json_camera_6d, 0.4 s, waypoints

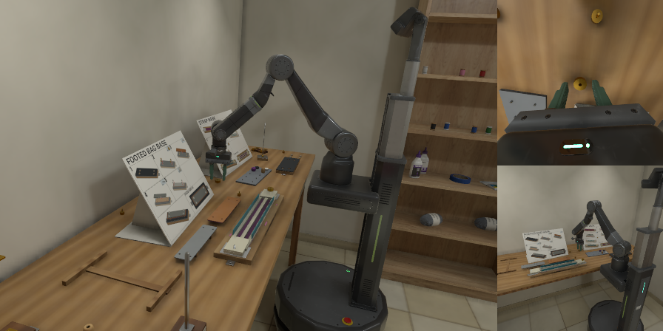R -142 54 1559, -6 95 31, -99 -9 8, 46. Base. Camera 571, 6 -95 -31
{"arm": {"position": [-0.142, 0.054, 1.559], "rotation": [-0.106, 0.305, -0.946, -0.993, -0.090, 0.082], "gripper": 0.046}, "base": [0.000, 0.000, 0.000]}

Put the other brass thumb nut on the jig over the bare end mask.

{"arm": {"position": [-0.142, 0.065, 1.563], "rotation": [-0.105, 0.305, -0.947, -0.992, -0.093, 0.080], "gripper": 0.046}, "base": [0.000, 0.000, 0.000]}
